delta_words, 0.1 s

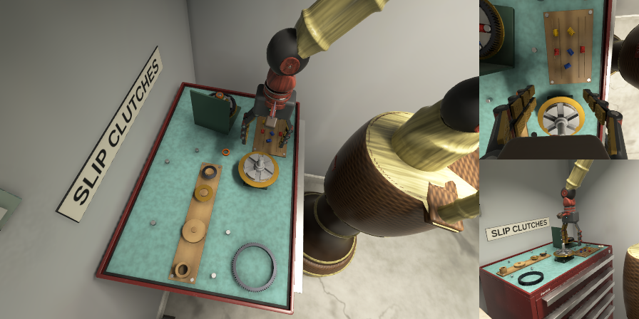R 111 529 391, 0 100 0, 98 0 -18, 95. Camera 609, 7 85 52, 100 -8 0

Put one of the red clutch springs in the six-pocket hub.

R right 5 down 7 away 43 cw 1 close 38
